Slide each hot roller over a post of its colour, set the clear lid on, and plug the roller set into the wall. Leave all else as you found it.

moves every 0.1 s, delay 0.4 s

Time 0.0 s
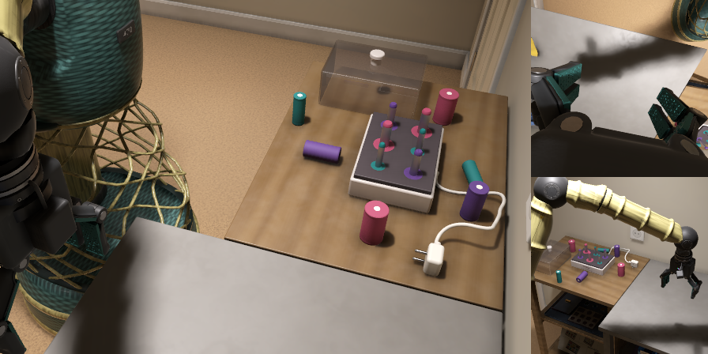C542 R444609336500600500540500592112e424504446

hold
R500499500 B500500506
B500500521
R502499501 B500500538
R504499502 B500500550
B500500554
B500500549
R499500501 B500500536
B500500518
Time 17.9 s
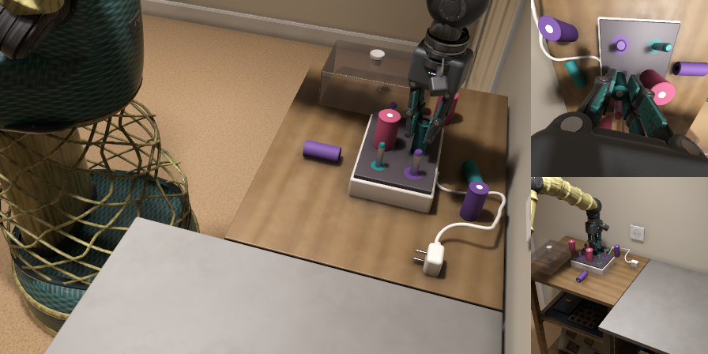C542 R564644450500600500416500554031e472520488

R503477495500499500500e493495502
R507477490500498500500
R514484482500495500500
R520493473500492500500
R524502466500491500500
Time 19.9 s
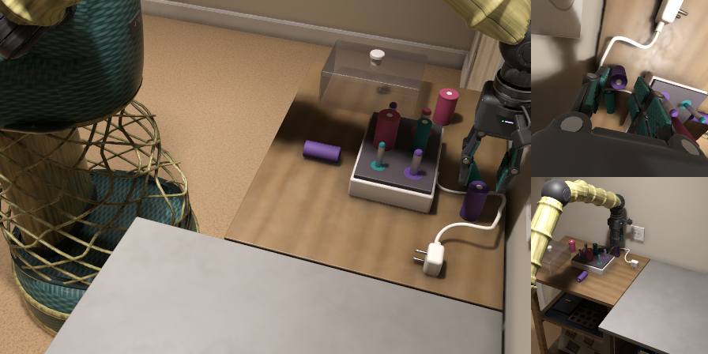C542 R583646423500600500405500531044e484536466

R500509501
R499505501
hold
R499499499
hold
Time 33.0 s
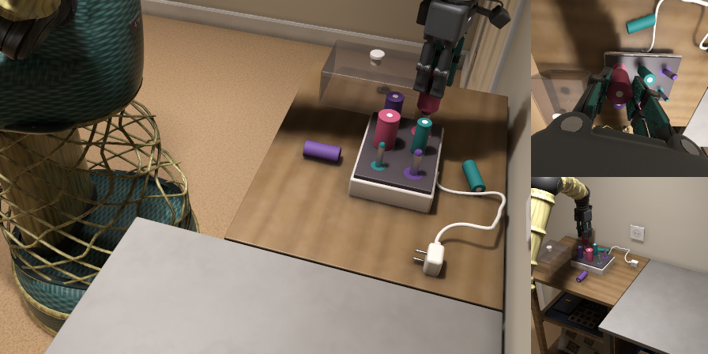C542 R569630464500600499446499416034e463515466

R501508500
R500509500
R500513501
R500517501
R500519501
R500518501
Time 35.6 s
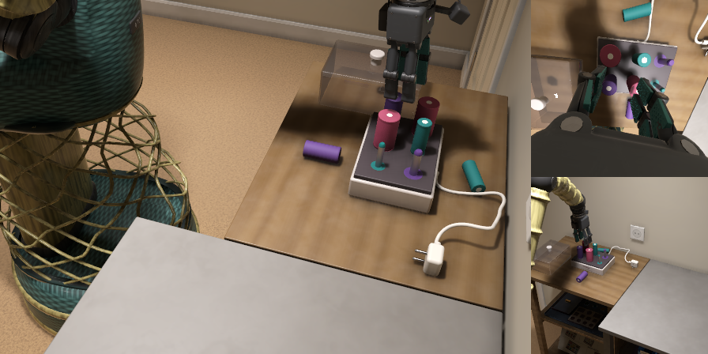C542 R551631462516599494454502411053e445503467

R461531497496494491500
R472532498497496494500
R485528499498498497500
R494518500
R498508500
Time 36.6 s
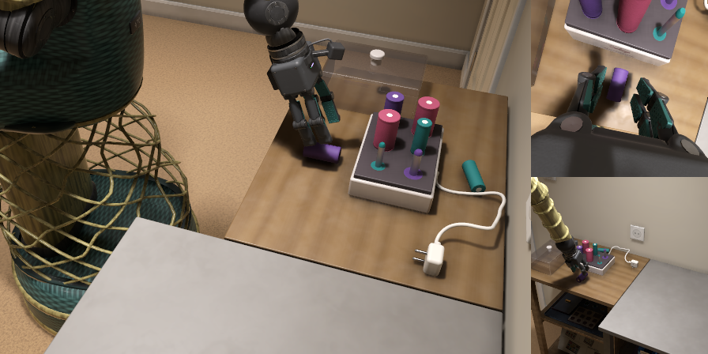C542 R521652459540591487469500405053e437497483

hold
R501500500
hold
hold
hold
R499508499499500499500
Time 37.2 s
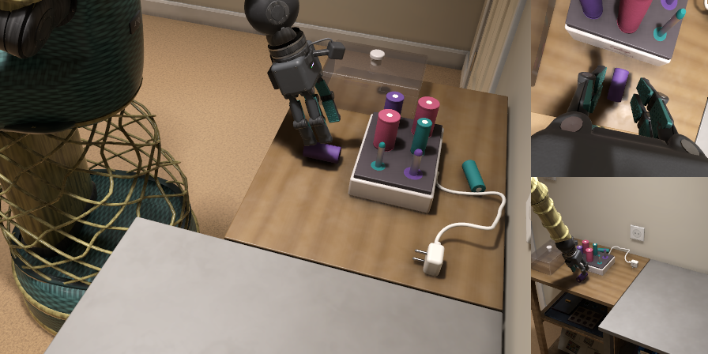C542 R521652460540591487469500405053e438497483

R499517498
R500522500
R500521500
R499516500
R499510500
R499505500
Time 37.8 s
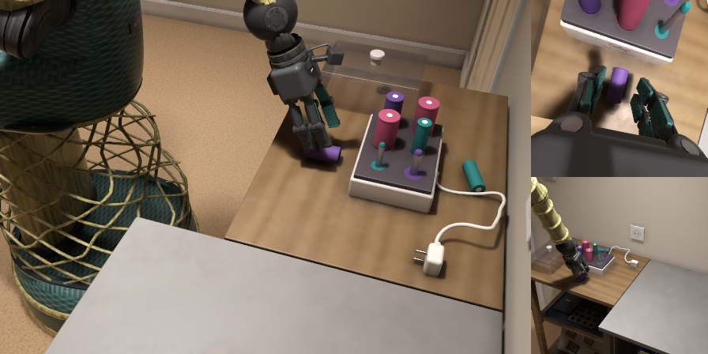C542 R522657459541590486469500405053e444500486

R500501501
hold
hold
hold
hold
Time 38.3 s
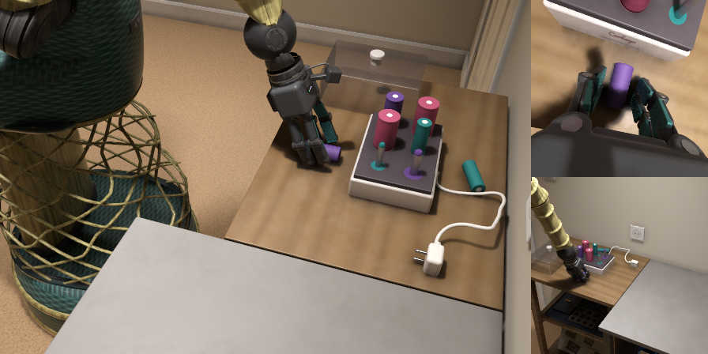C542 R521664459541590486469500405053e450503488

hold
R499499499
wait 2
R500500500
hold
R500500500500501500471
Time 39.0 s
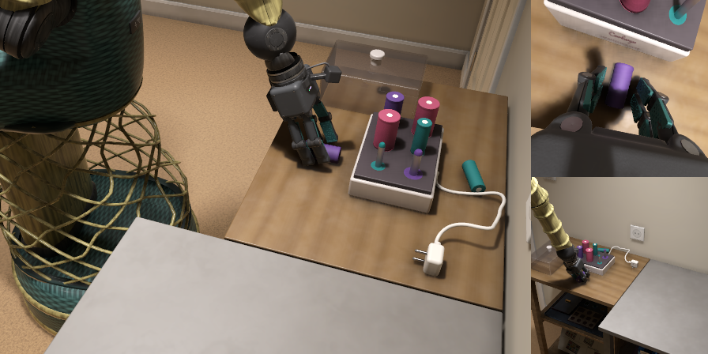C542 R521663459541590486469500405053e449503488

hold
hold
hold
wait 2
R500493500500500500492
R500480500
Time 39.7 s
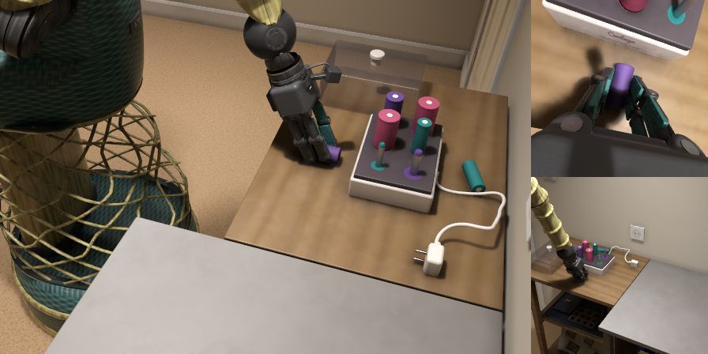C542 R521663459541590486468500405030e450503488

R501465500501500501500
R503453498503502503500e452479464
R507452495506504505500e453484450
R511458493510506508500e463494441
R514467491512507510500e478504439
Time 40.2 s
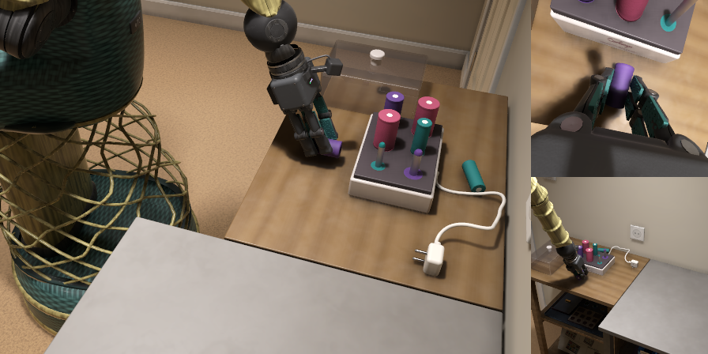C542 R521655459540590486468500405030e441499485

R514477489513508511500
R514486489513509511500
R514492490513509512500
R515495491513509512500
R515495490513509511500
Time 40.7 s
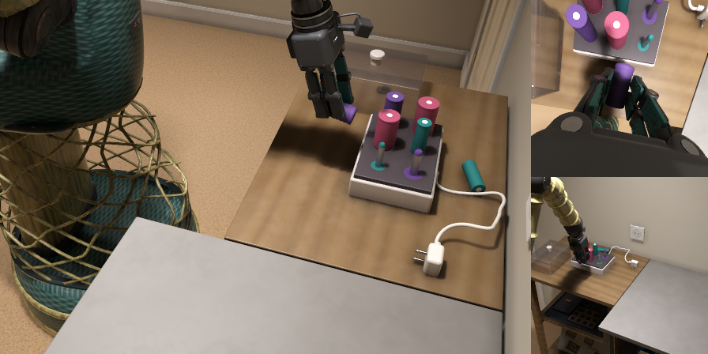C542 R527635455525597499457510411030e425497456

R514495490513508511500
R514494490514508511500
R515494490513509511500
R515495490513509512500
R515495492513508512500
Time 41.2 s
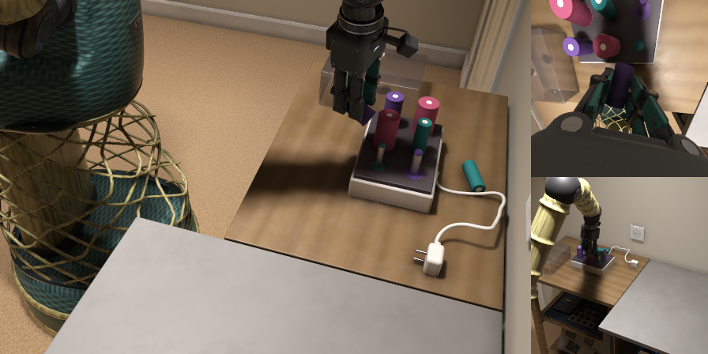C542 R534631449505598521439519423030e432507435

R515495491513509511500e520522483
R514494490513509511500e520522485
R513494490513509511500
R515494491513508511500
R515494491513509511500
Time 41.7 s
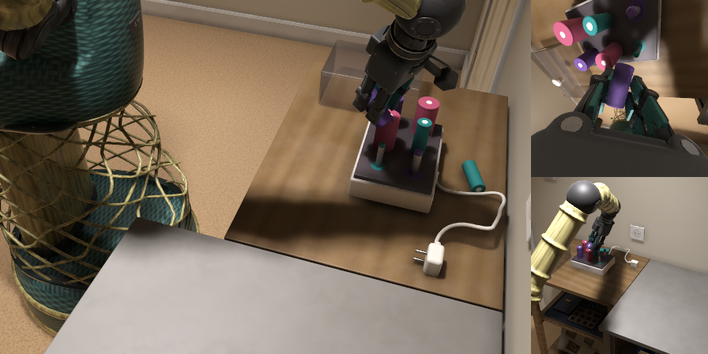C542 R543628444489589545423521440030e443520424

R515495490513509512500
R514495490514509512500
R514497490514509511500
R514499490513509511500
R514504491512508511500
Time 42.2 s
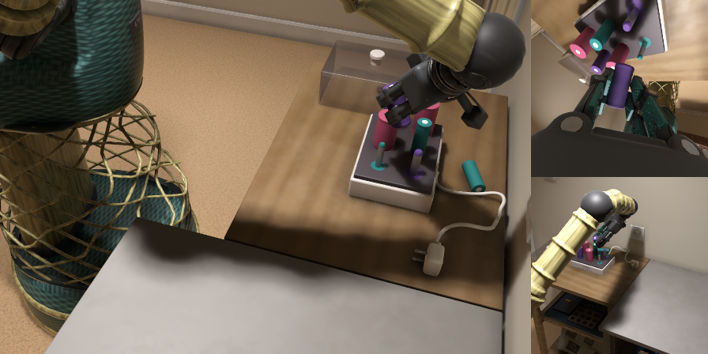C542 R551624438481572567410515458030e453533416

R513511493511508510500
R510518495509506508500e514526493
R506524497506504505500e513522495
R503522500503503502500e508516495
R501513500e504508498
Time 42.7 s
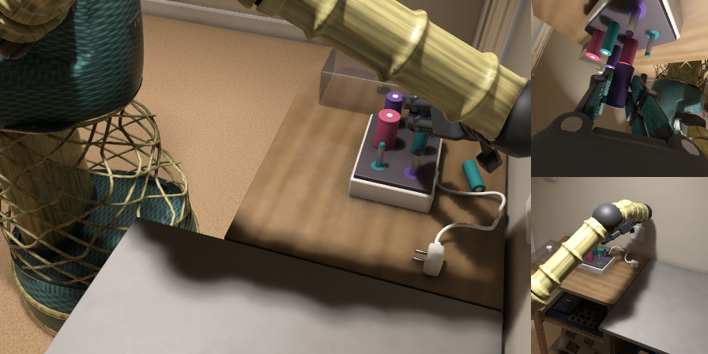C542 R558625433480550584403503475030e462549409

R500505501500500500500
hold
hold
hold
R500502501
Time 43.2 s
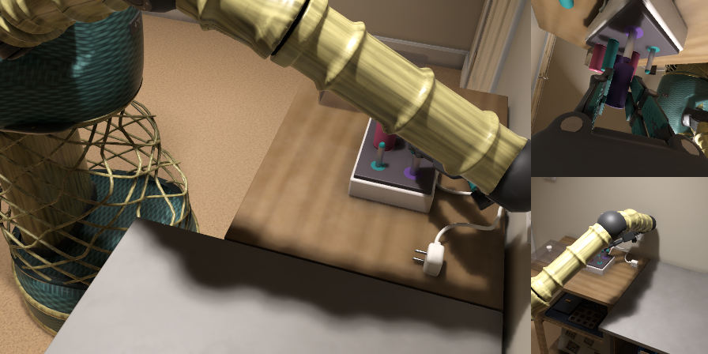C542 R560634431481543588402500479030e466557407

R500506502501500499500
R500509502
R500510500
R500513501
R500515501
R500517501
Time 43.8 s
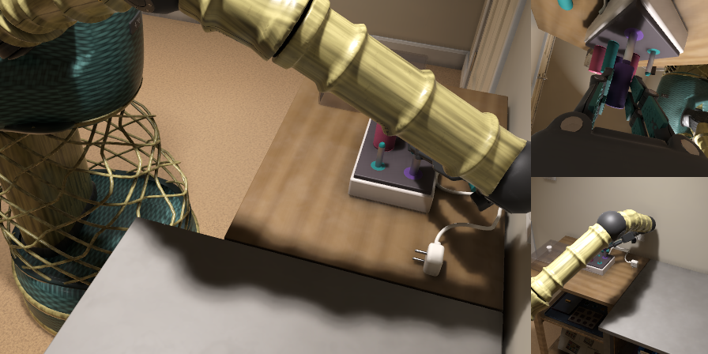C542 R560636432481543588402500479030e467558407

R500518501
R500515501
R500510501
R500504501
R500501501
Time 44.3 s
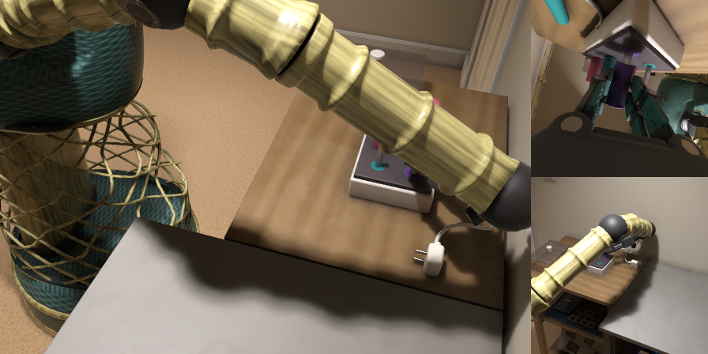C542 R560645432481543588402500479030e469563406

hold
hold
R500500501
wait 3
R500500501500500500515
hold
hold
R500499500
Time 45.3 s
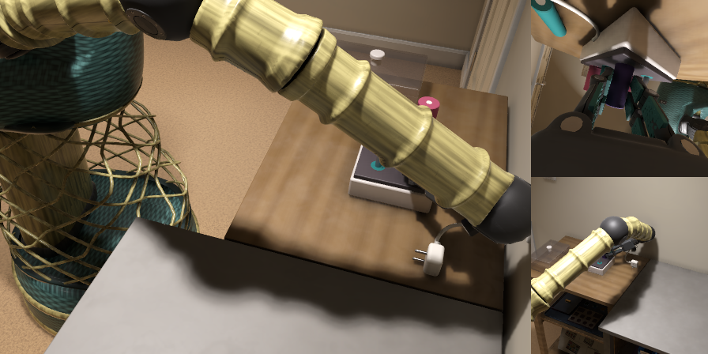C542 R560648432481543588402500479030e470564406

R500494500
R500482500
R499468501
R499456501
R500449501e487475506
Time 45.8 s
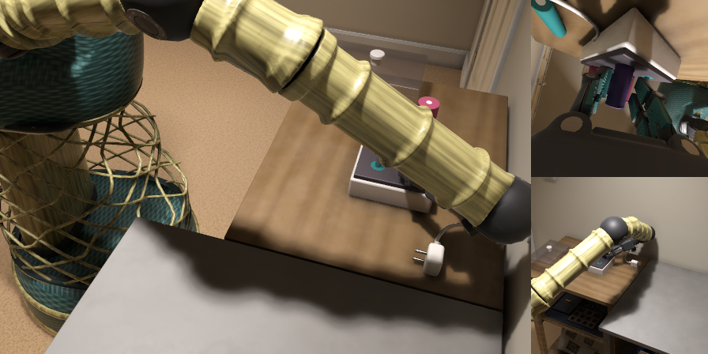C542 R561648432481543588402500479045e469564406

R500448501499500500500e489474508
R501452502497500500500e489476508
R501460504495500499500e491478510
R503474505493501499500e494479513
R504491506490502499500
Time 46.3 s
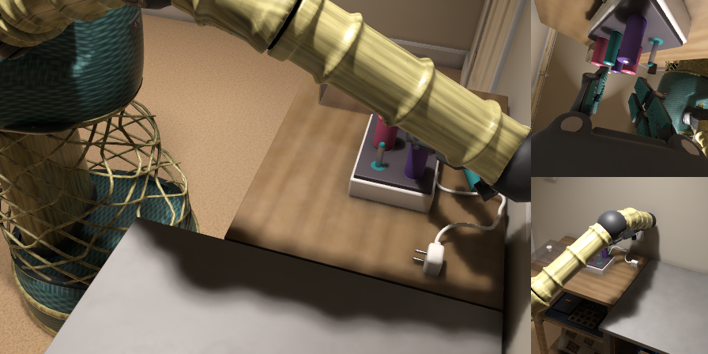C542 R560624432482544588402501479046e463552407

R504508508486502499500
R505524510483503498500
R507533510482503498500
R509534509481503498500
R511530507481503498500e512485533
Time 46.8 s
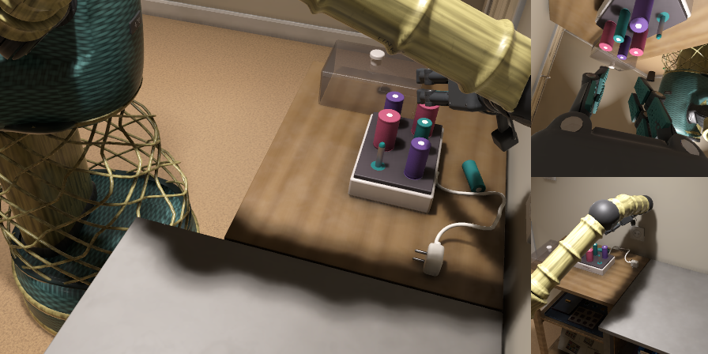C542 R562614434485558580402499482045e460541415

R513520507481503498500
R516510507480503498500
R518500506480503498500
R521491505481503498500
R524482504481503498500
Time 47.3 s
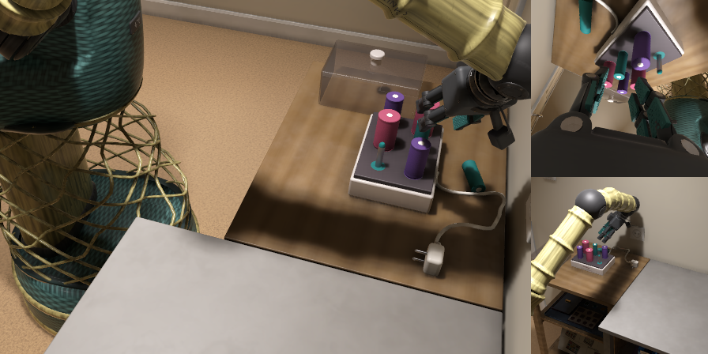C542 R567631439491582556401497488046e466533430

R526479503481503498500
R526483502481503498500
R525494502483503498500e516501544
R521509502486502498500e517507536
R515525502489502498500e517511525
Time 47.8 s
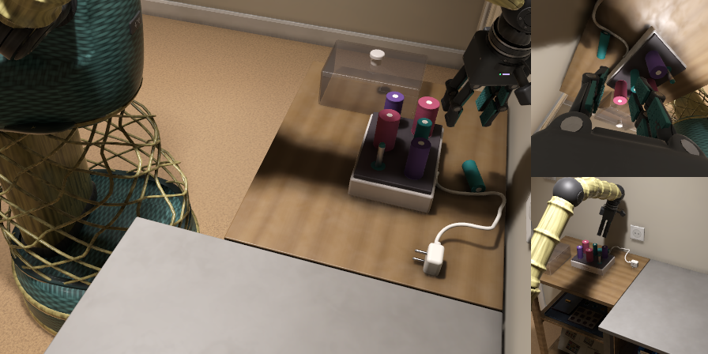C542 R579625441497597524400498495045e472527453

R510540501493501499500e517515515
R506548500496501499500e517518508
R503551500
R500545500499500500500
R499534500
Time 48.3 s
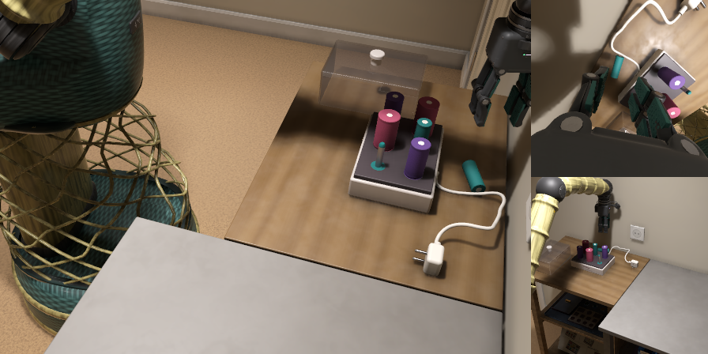C542 R589633442500600501400500499046e481532469

R499522501
R499510501
hold
R500499500
hold
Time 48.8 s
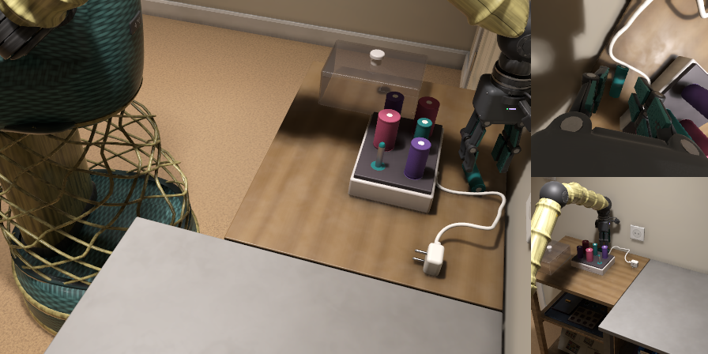C542 R590655442500600499400500499046e488540469

R500502500
R500510499501500500500
R500516499
R500519499
R500517501
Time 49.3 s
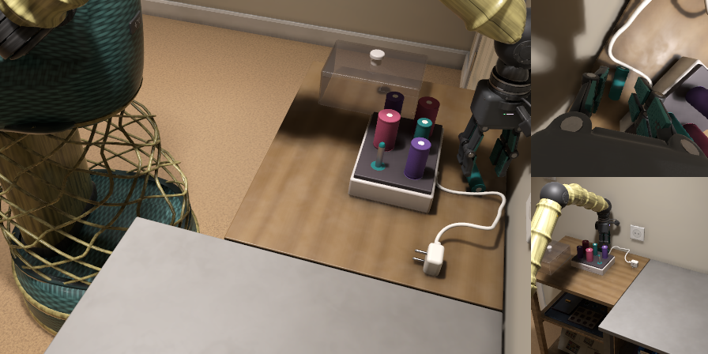C542 R590656442500600499400500499045e488540469

R500512501
R500507500
R500503500500500500500
hold
hold
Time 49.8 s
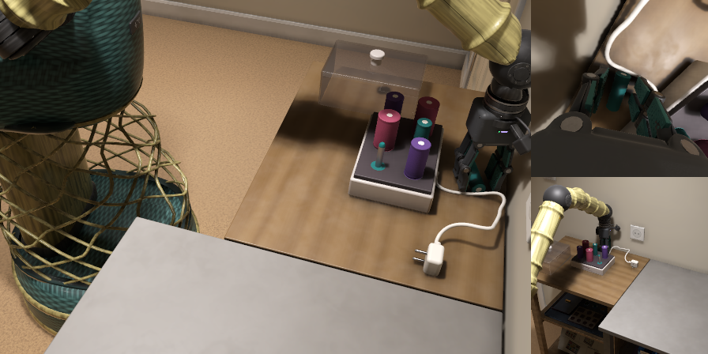C542 R590665441500600500400500499046e491545467

R500502500500500500470
hold
hold
hold
hold
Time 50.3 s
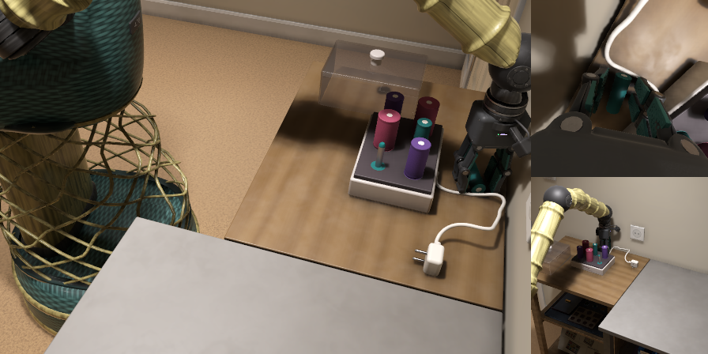C542 R590665441500600500400500499043e491545467

hold
R502497500e499497502
R502483500e494490503
R499467500499499498500e488481504
R496452500498497497500e481472507
R493449500496495495500e476467510
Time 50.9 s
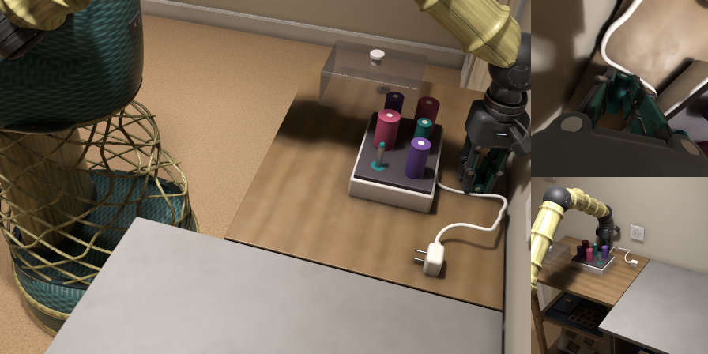C542 R590665441499600500400499500024e491545468

R491455499494493493500e472464512
R488464499492490491500
R486473499491489489500
R486483500490489489500
R486489500490489489500
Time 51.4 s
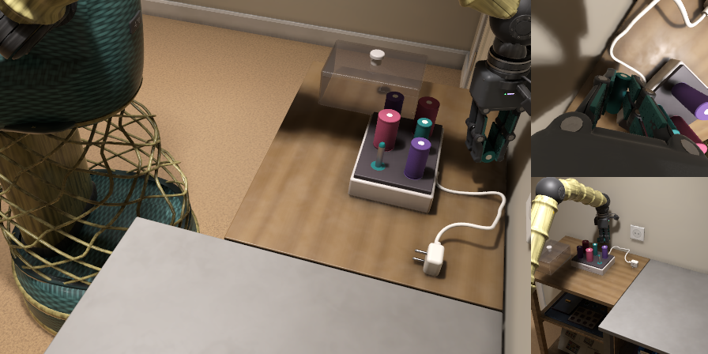C542 R588642441508600495401508492024e480529472

R486492499490488488500
R486492499491488488500
R485492499491488488500
R486493500490488488500
R486493500490489488500
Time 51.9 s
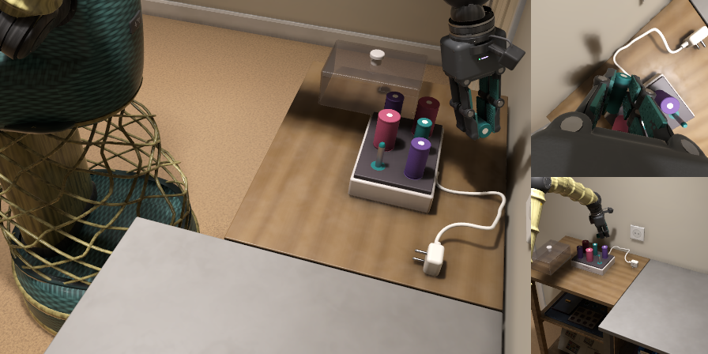C542 R580633440532593481409525467024e464514479

R486493500491489489500
R486493500491488489500
R485493499490488488500
R485492500490489488500
R486492500491489488500
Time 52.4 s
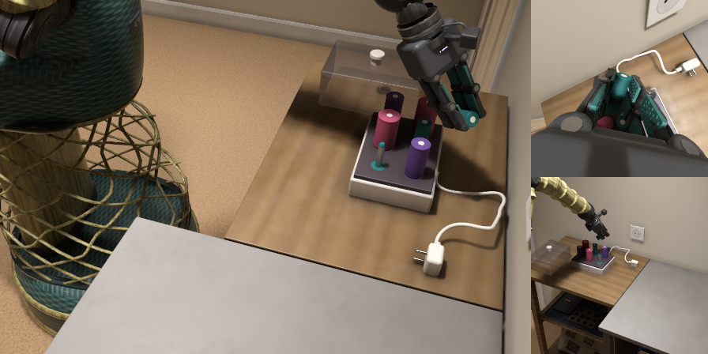C542 R572629440557578476426536443024e453505483

R487493500491488488500e491496499
R486494499490488488500e493497497
R485493499490489488500e496498497
R486492500491489488500e498499495
R486493500491488488500
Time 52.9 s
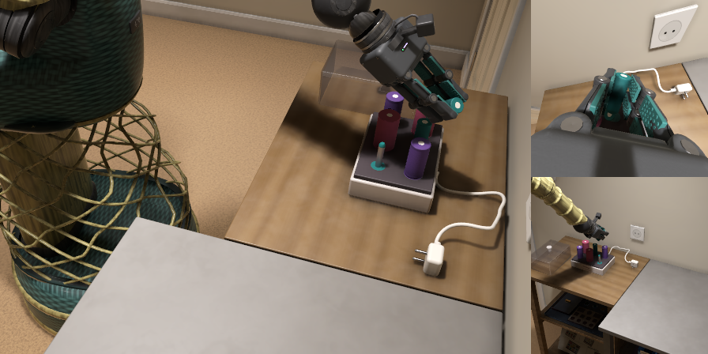C542 R564625440578558479450538422024e446502486

R486493499490488488500
R486493499490488488500
R486493501491488488500
R485494499491488488500e513507497
R486495499490488488500e520511504
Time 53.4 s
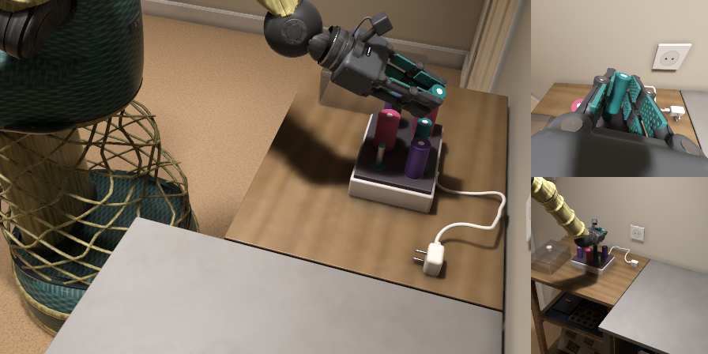C542 R556620439593536489477530407023e445501483

R487497501490488488500e528516508
R487503500491488488500e532520501
R487512500491489488500
R489523499493491490500e538531485
R492530499495493493500e545537494
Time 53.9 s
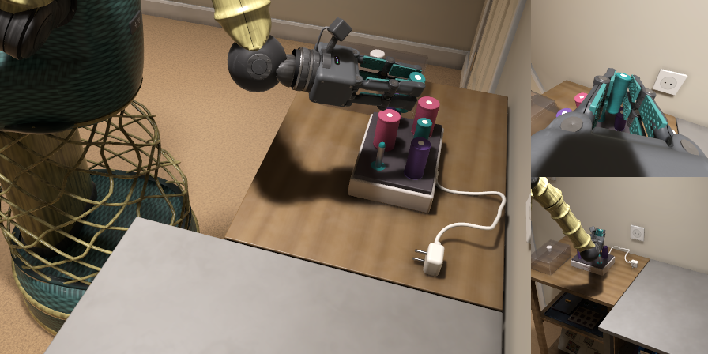C542 R548617439599514506504514401023e453505483

R497533500497496496500e540535493
R499529500498498498500e527527488
R499517499
R500507500500500500500
hold
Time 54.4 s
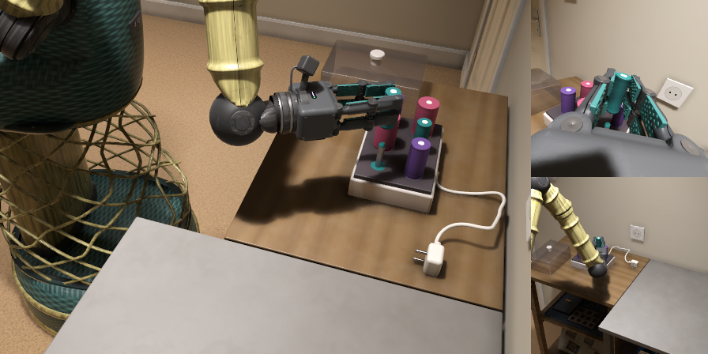C542 R543627439598500520520501402023e469518479

hold
R500500499
hold
R500500501
R500503501
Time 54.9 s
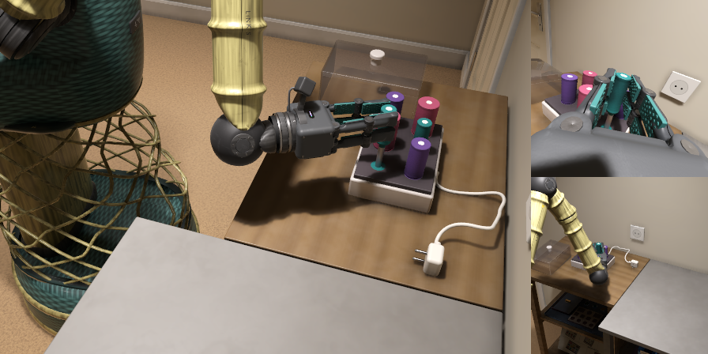C542 R542634439598499521521500402023e476525476

R500505501
R500507500499500500500
R500510500
R500514501
R500517501
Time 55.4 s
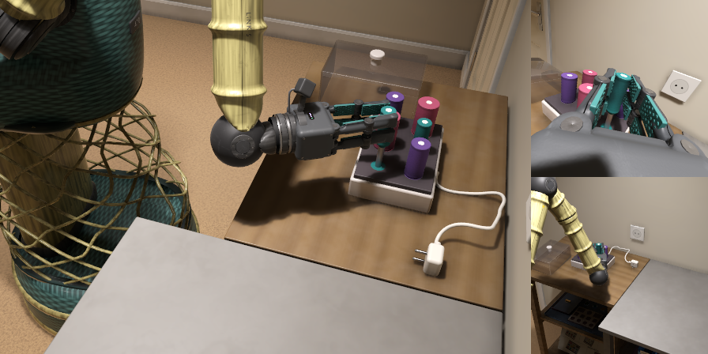C542 R542635439598499521521500402023e477526476

R500519500
R500518500e510513491
R500514500
R500508500
hold
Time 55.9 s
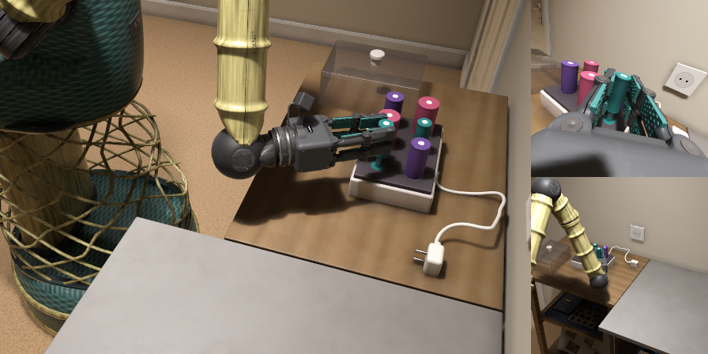C542 R542643439598500521521499402023e483533473

R500501501
hold
hold
R500500500500500501530
hold
hold
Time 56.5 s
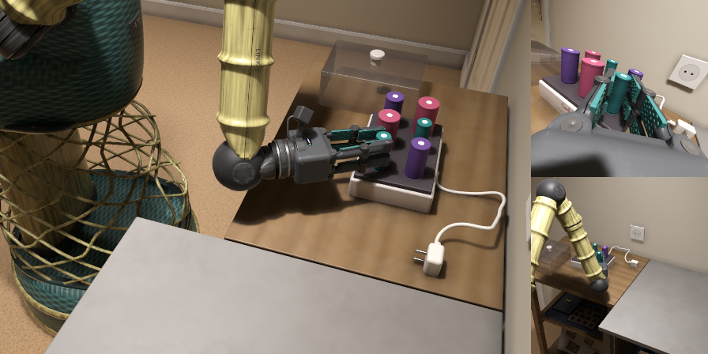C542 R543647439598499521521499402023e485536471

hold
R500495500
R500483500500500499500
R500469502500501500500e480474512
R500459507502502503500e469462524
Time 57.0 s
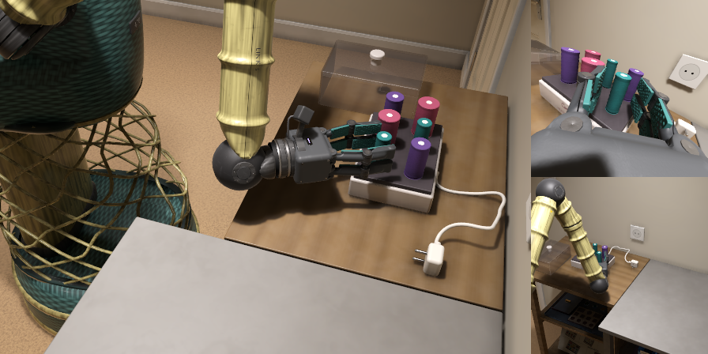C542 R543647439598500521521499402054e485536472

R501458512503504506500e463458535
R503466517504507510500
R504478520506508512500
R504488522507509513500
R504496522507510514500e467479538
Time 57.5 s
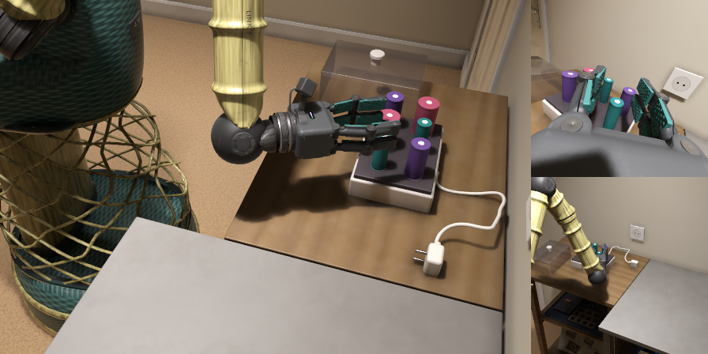C542 R543631442598504518518502402054e472521482

R504501523506510515500e463477519
R503504524507510515500e466480517
R503504523507510515500e469483513
R504504524507509515500e470484505
R503504524507509515500e474487507
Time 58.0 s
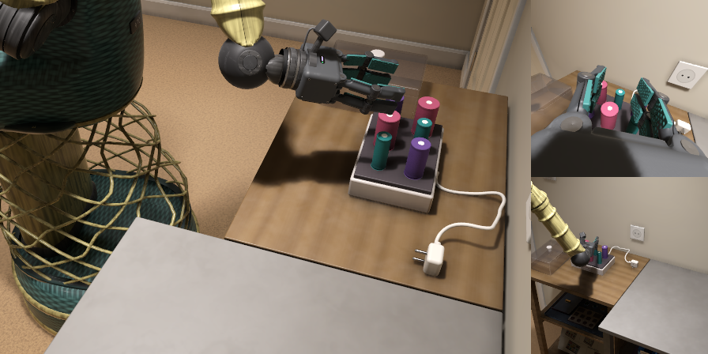C542 R545625453596527502498517401054e453507501

R503504523507509515500e478491511
R504504524507509515500e482493509
R504504524507510515500e486494504
R503504523507510515500e489494498
R503504523507509514500e493496494
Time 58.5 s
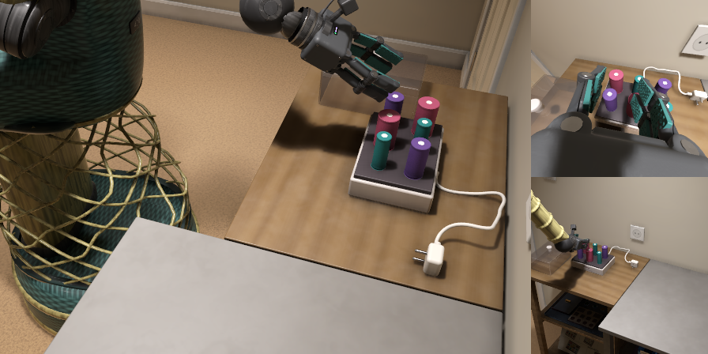C542 R547628466585553491474526407054e439500508

R504504524507509514500
R504504524507510515500
R503504524507510515500
R503504524507509514500
R504504523507509514500
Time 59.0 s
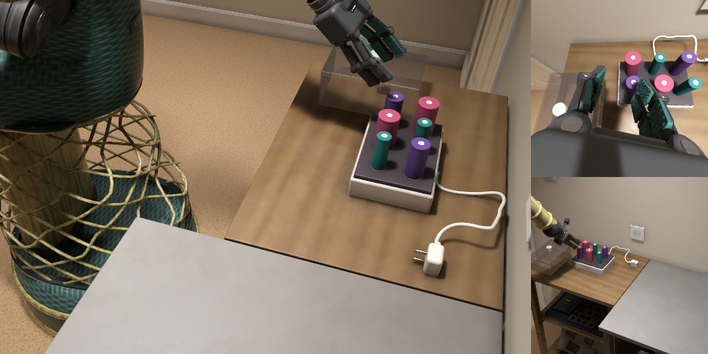C542 R549630479565575485450527418054e434497508

R504504523507509515500
R504504524508509515500
R504505524508510514500
R503505523507510514500
R503504524507509514500e522512497
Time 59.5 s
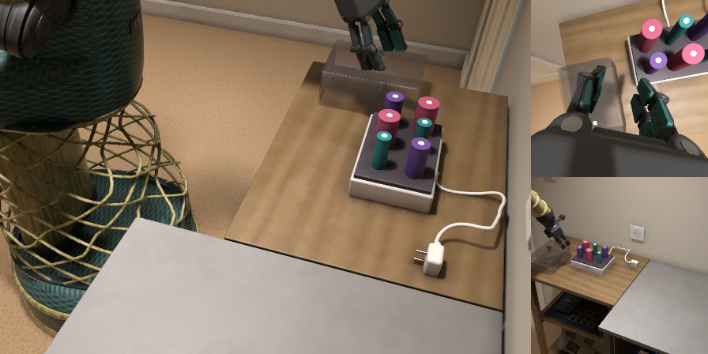C542 R551633493539591486429520432054e440499503

R504504523507509514500
R503503521506508512500
R503503516505506509500
R501502510503504506500
R501500504502502503500
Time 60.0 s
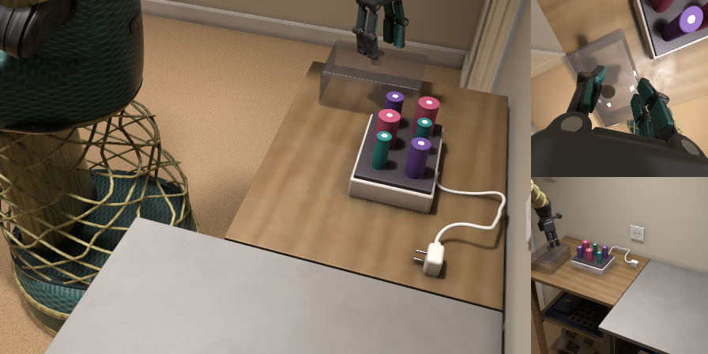C542 R552635506511599495414507449054e451505500

R500500501
hold
hold
R500508500
R500516500
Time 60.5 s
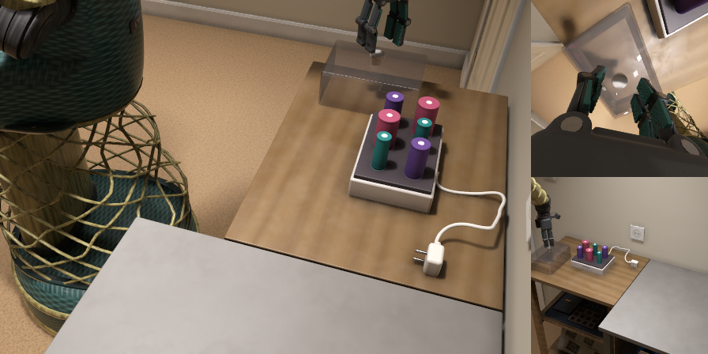C542 R553636511500600500411500455054e456508498

R500519500
R500517500
R500513500
R500509500
R500504500
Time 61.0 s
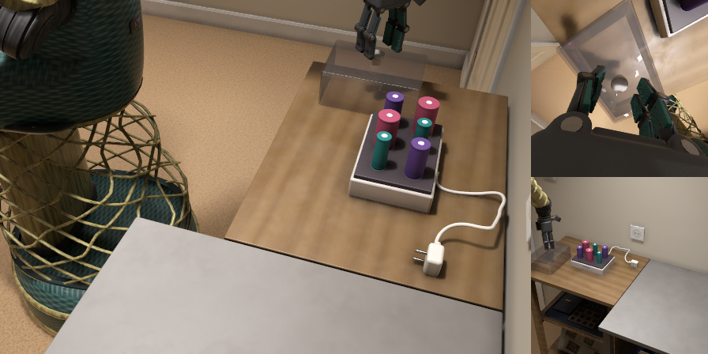C542 R553641511500600500411500455054e459510498

hold
hold
R500500500500500500463
hold
hold
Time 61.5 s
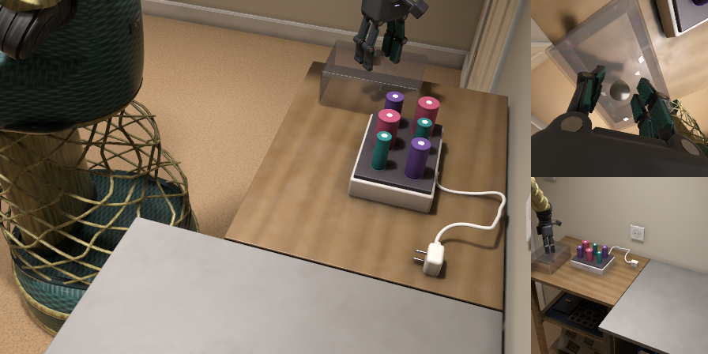C542 R553646511500600500411500455054e461511498

hold
hold
hold
R499492500
R499480499500499500500e489492501
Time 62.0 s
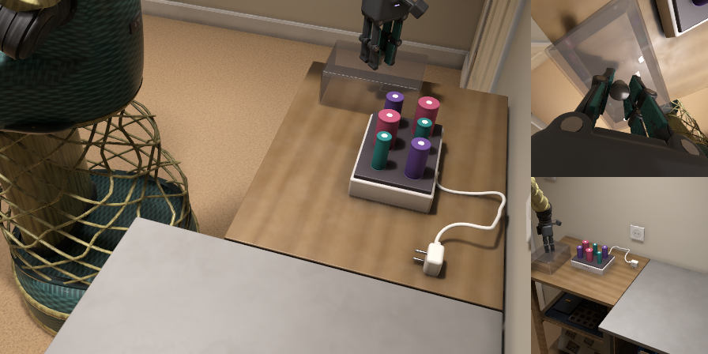C542 R553646511501600500411500455026e461511498

R500465497500498499500
R501453494500495500500
R501451489500491500500
R501456483500487500500e482488477
R501465479500484500500e487492473
R502476477500482500500e492496470
